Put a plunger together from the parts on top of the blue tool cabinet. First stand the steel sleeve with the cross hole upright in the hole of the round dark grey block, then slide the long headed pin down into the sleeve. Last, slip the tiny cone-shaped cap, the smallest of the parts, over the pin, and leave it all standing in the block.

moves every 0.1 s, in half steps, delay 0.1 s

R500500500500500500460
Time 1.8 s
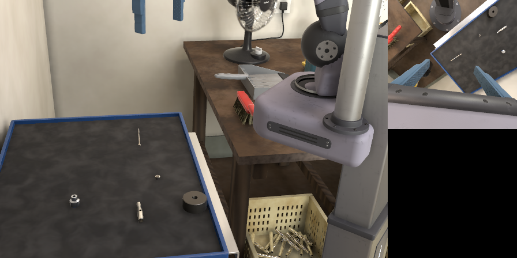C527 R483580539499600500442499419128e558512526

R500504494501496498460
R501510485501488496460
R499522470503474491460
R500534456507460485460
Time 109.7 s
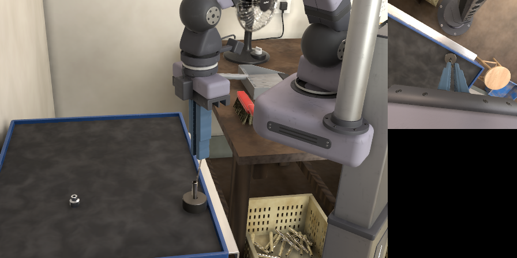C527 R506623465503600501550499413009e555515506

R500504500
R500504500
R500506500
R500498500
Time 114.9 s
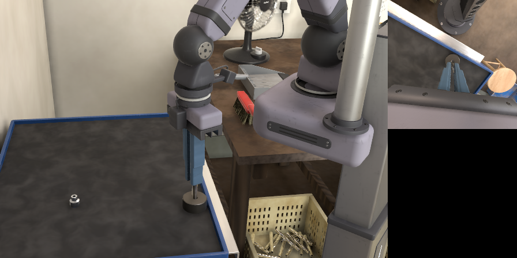C527 R503638465503600501550499413009e547519501

R500504500
R500504500
R500504500
R500500500
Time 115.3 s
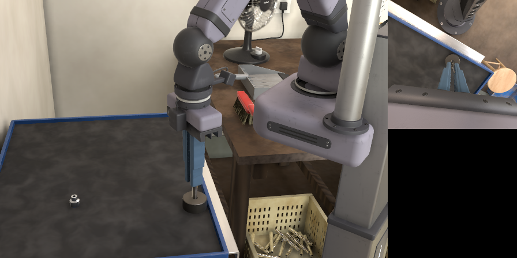C527 R503639465503600501550499413009e547519500

hold
hold
hold
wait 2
R500500500500500500540
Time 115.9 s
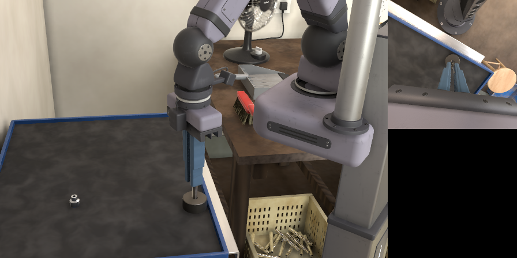C527 R503639465503600501550499413009e547519500

R500500500500500500540
R500500500500500500536
hold
hold
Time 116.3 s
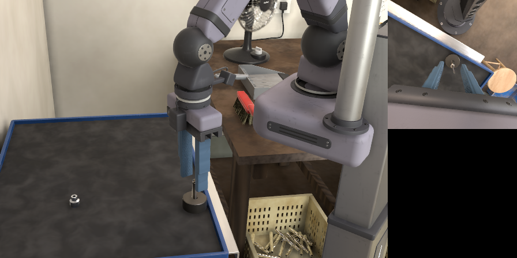C527 R503639465503600501550499413049e547519500

R502490501
R504476501
R507456504
R511436506
R523422514
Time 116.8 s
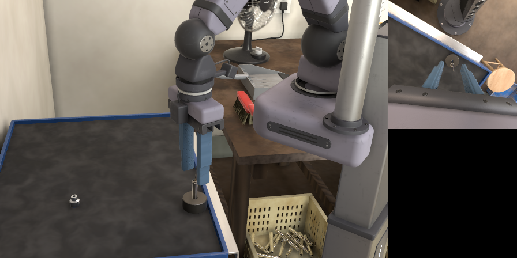C527 R504636465503600501550499413050e550517503

R537414521
R551420530
R560430535
R552450532
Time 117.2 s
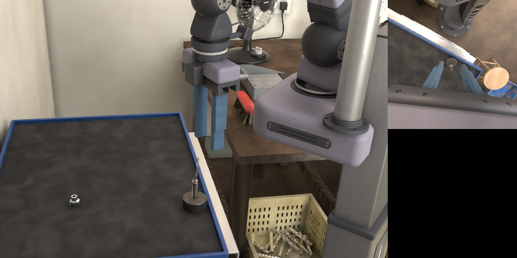C527 R512616470502600500550499413050e563511513

R539468524
R520484511
hold
R500500500
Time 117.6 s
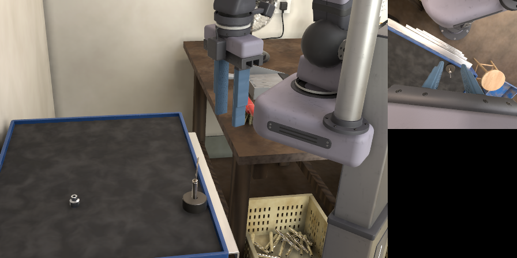C527 R521608475502600500550499413050e573510521

hold
hold
hold
hold
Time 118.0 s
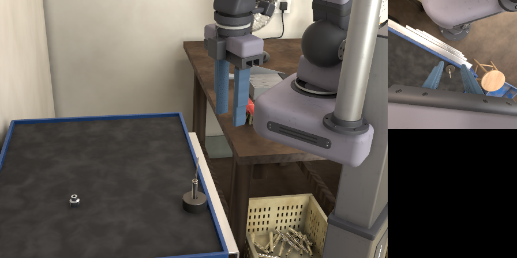C527 R521608475503600501550499413050e573510521

hold
hold
hold
hold
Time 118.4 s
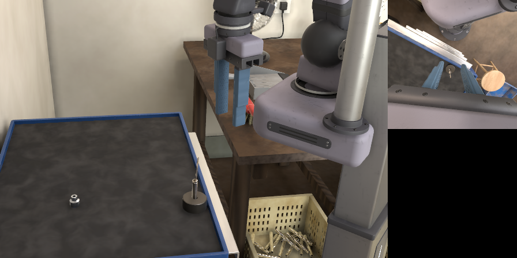C527 R521608475503600501550499413050e573510521

done
